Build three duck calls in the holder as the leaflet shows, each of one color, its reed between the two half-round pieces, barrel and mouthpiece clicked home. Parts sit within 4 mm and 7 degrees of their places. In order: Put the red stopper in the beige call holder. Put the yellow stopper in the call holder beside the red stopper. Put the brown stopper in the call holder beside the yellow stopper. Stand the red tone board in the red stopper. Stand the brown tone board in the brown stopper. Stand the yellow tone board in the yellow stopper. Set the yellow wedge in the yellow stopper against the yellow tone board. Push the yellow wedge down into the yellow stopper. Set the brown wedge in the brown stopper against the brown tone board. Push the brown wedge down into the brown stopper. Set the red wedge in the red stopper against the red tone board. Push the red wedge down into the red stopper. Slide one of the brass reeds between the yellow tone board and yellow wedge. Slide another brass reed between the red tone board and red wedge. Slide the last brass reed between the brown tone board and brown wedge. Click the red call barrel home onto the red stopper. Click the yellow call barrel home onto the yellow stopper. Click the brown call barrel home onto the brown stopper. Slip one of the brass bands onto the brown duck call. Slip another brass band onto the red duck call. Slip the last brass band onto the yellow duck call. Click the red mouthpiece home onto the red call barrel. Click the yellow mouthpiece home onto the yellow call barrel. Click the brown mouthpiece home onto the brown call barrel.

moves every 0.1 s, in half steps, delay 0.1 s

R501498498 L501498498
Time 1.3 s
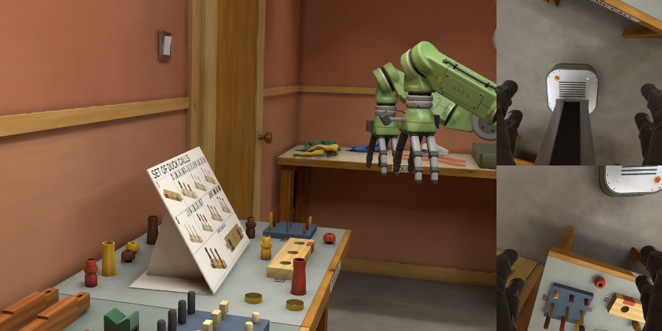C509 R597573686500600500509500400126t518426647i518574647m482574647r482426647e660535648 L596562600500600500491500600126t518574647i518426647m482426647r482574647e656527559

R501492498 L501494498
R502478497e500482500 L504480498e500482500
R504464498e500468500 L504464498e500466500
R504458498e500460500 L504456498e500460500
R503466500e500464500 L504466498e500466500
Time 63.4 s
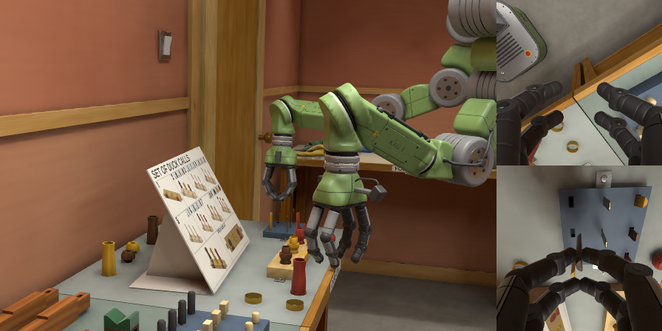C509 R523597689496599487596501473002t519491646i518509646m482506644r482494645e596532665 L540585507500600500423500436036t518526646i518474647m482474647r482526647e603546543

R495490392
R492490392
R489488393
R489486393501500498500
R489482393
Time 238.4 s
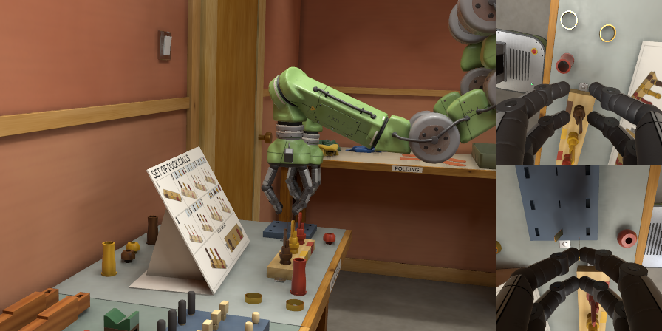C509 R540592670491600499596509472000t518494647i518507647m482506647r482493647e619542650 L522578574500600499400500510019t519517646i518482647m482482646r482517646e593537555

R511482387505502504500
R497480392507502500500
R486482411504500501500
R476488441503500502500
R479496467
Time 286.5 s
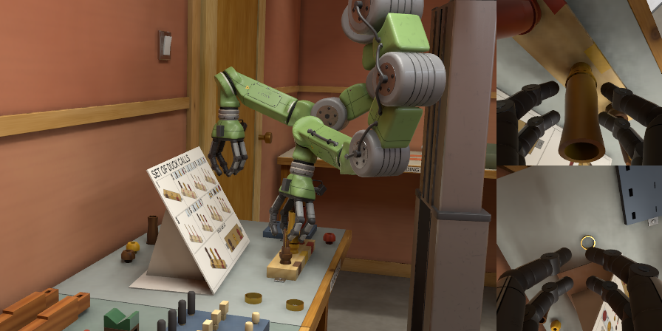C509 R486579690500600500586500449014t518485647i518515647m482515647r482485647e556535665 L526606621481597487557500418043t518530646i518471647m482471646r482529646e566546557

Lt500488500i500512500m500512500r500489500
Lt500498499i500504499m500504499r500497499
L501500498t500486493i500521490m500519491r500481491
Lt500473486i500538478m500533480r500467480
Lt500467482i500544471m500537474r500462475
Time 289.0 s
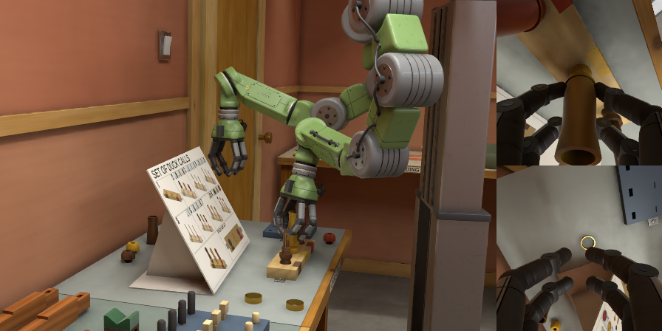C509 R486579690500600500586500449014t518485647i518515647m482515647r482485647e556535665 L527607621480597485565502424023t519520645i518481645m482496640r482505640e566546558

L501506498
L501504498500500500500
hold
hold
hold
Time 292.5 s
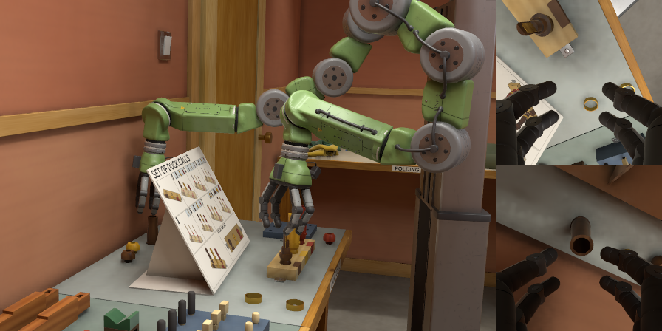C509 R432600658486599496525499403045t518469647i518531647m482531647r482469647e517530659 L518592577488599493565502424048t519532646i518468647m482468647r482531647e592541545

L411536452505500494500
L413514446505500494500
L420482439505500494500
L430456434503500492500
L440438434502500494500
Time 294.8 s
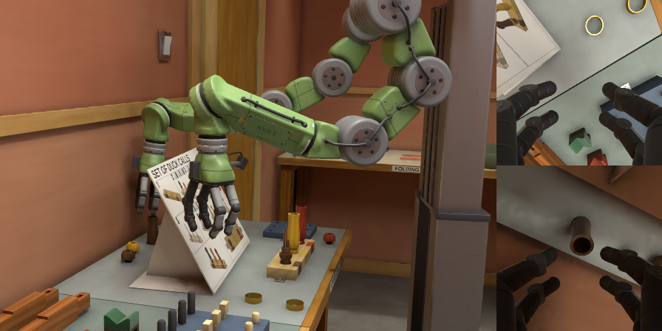C509 R431601658486599496525500403044t518470647i518530646m482531647r482470647e517531659 L482583545500600500565500424048t519532646i518468647m482468647r482531647e556540558

R501538498t500499500i500500501m500501500r500499500
R503532500
R503524500t500499501
R503512500
hold
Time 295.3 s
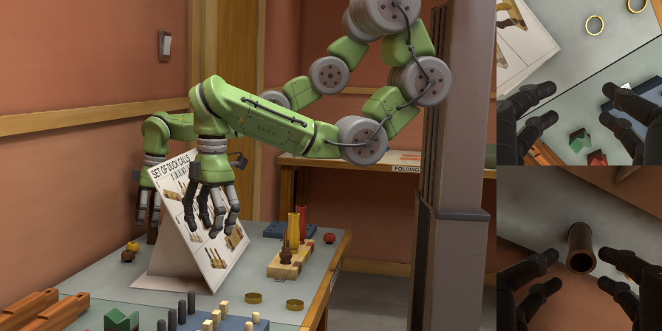C509 R432609657487599496525499403041t518471646i518528647m482528646r482472646e516531659 L482583545500600500565500424048t519532646i518468647m482468647r482531647e556540558

hold
R503496500502500501500
R504496498
hold
hold
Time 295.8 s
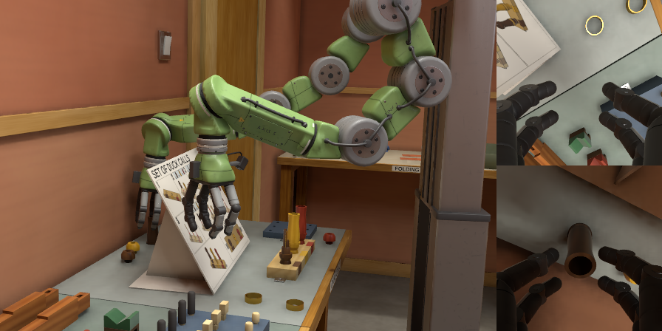C509 R432610657486599497525500403041t518471647i518528647m482529646r482471646e516531658 L482583545500600500565500424048t519532646i518468647m482468647r482531647e556540558

hold
Rt500506499i500494499m500495500r500505500
Rt500512499i500488499m500489500r500511500
Rt500513500i500488500m500488500r500512500
Rt500507500i500493500m500492500r500508500
Rt500503499i500494498m500495498r500505498
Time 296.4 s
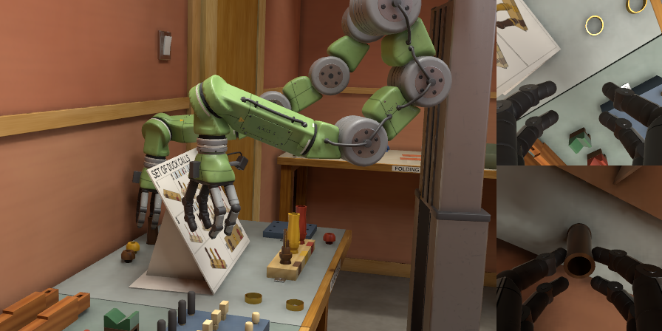C509 R432610657486599497525500403023t518481647i518520647m482519647r482481646e516531658 L482583545500600500565500424048t519532646i518468647m482468647r482531647e556540558

Rt500508496i500485494m500489495r500511495
Rt500514493i500477489m500482491r500518491
Ri500479491m500485493r500515493
R503486500t500517494i500477491m500489496r500511496
R503464500500498500500
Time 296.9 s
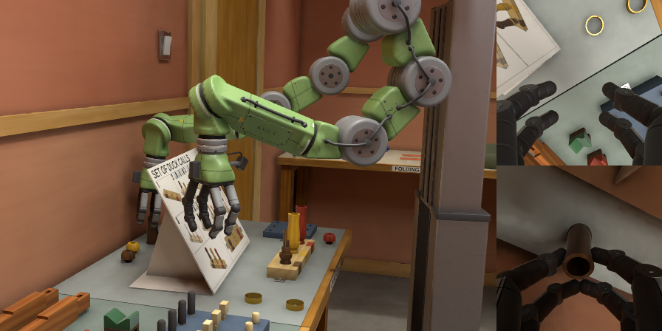C509 R432610657486599497525500403020t518482646i518518646m482506641r482494641e516531658 L482583545500600500565500424048t519532646i518468647m482468647r482531647e556540558

R504438495
R507414488500496500500
R510400480502494501500
R512394474502494501500
R514394468501494498500
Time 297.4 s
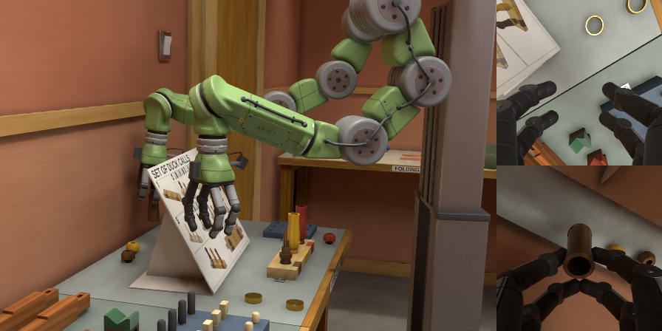C509 R433590654485599497528501404020t518483646i518518646m482506642r482494642e519531657 L482583545500600500565500424048t519532646i518468647m482468647r482531647e556540558

R517396463501494498500
R519398460502492501500
R523398458502492501500
R526400454501492498500
R529402454501492498500
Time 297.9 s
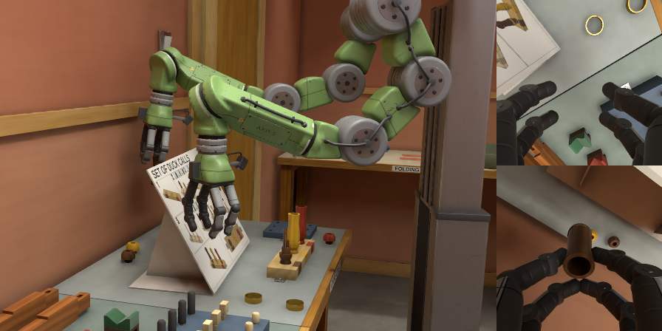C509 R438564644484599497534503406020t518483646i518518646m482506642r482494642e521526653 L482583545500600500565500424048t519532646i518468647m482468647r482531647e556540558

R537406453503492500500
R545410449503492500500
R556424447501490498500
R572438446501490498500e547454483
R587464449501492498500e568462488
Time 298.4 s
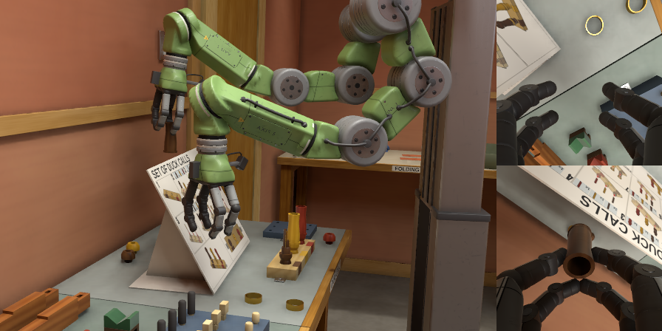C509 R449542631484599497541504409020t518483646i518518646m482506642r482494642e525516647 L482583545500600500565500424048t519532646i518468647m482468647r482531647e556540558

R596492456500492497500
R600520462500492497500
R598536468500490497500
R596550471500490497500
R593556471500492497500
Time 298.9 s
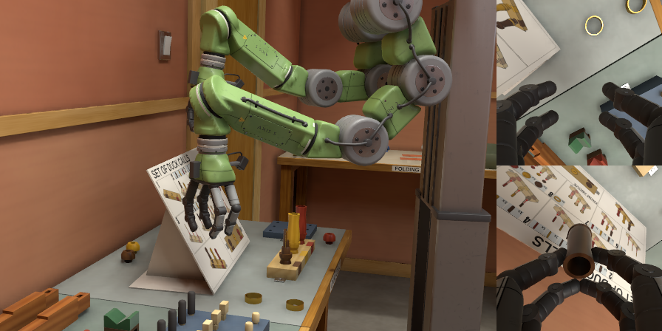C509 R471542620484599496547504412020t518483646i518518646m482506642r482494642e545516646 L482583545500600500565500424048t519532646i518468647m482468647r482531647e556539558

R592560468498492496500
R592558468498492496500
R592558466498492496500
R590556464498494496500
R588556460500494497500e552534523
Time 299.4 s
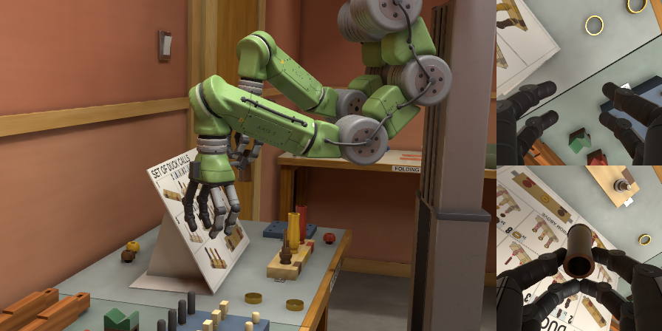C509 R497558611486599494554502416020t518483646i518518646m482506642r482494642e563529651 L482583545500600500565500424048t519532646i518468647m482468647r482531647e556539558

R585558458500494497500e548530525
R581560460
R573564461
R555562469
R534554480
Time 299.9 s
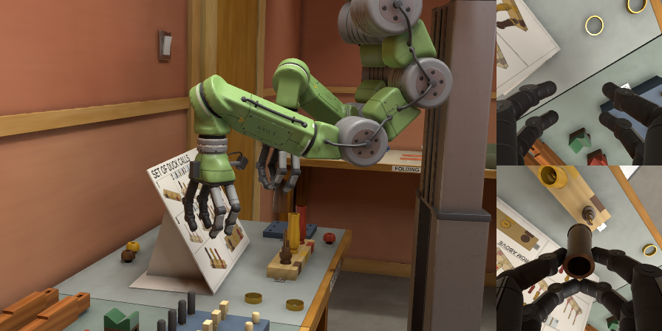C509 R517574601488599494557502418020t518483646i518518646m482506642r482494642e574538657 L482583545500600500565500424048t519532646i518468647m482468647r482531647e555540558

R518536493497500498500
hold
R502502501
hold
hold
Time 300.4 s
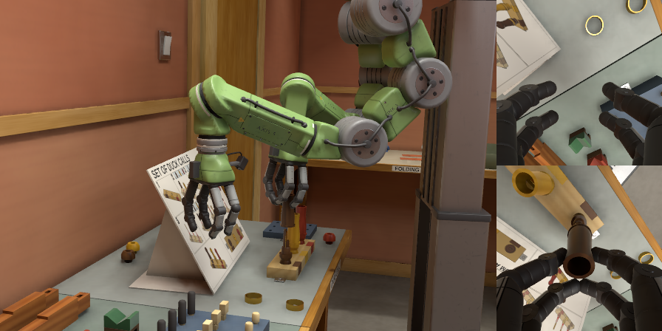C509 R520581599489599492557500418020t518483646i518518646m482506642r482494642e576542659 L482583545500600500565500424048t519532646i518468647m482468647r482531647e555540558

R502512501503500502500
R501526498
R501542498503500502500
R502550501
R502548501
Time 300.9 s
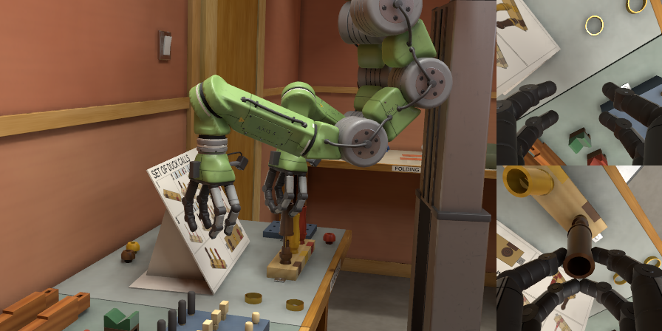C509 R520587599487599495557503418020t518483646i518518646m482506642r482494642e576544659 L482583545500600500565500424048t519532646i518468647m482468647r482531647e555540558

R502540501
R502528501
R503518502
R503510502
hold
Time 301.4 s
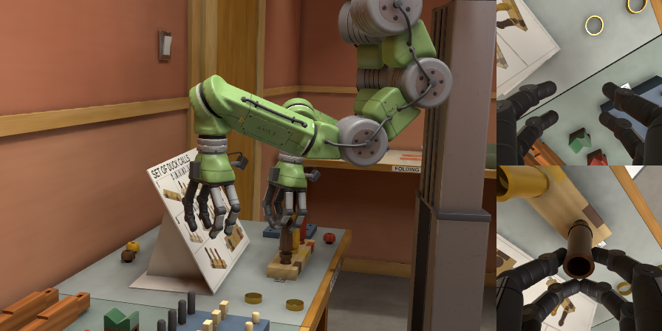C509 R520595599487599494557503418020t518483646i518518646m482506642r482494642e577546660 L482583545500600500565500424048t519532646i518468647m482468647r482531647e555540558

R502502501
hold
Rt500512495i500483494m500493497r500506497
Rt500504498i500494498m500498499r500502499
Rt500499500i500501500m500501500r500499500
Rt500499500i500501500r500499500
Rt500498500i500502500m500502500r500498500
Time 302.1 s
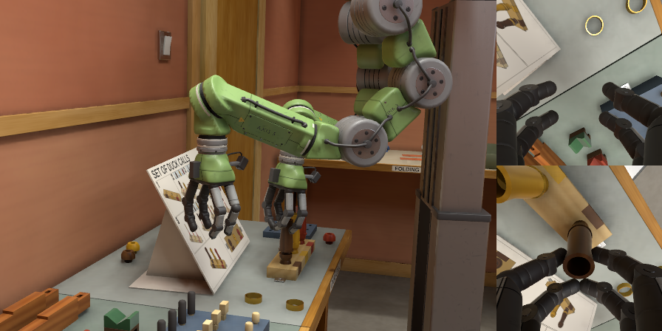C509 R520596599487599494557503418023t518481647i518520646m482507642r482493642e577547660 L482583545500600500565500424048t519532646i518468647m482468647r482531647e555540558

Rt500498500i500502500m500502500r500498500
R502498501t500494500i500505500m500508501r500492501
Rt500490500i500511500m500517503r500483503
Rt500492500i500509500m500518504r500482504
Ri500505500m500514503r500486503
Rm500508502r500492502
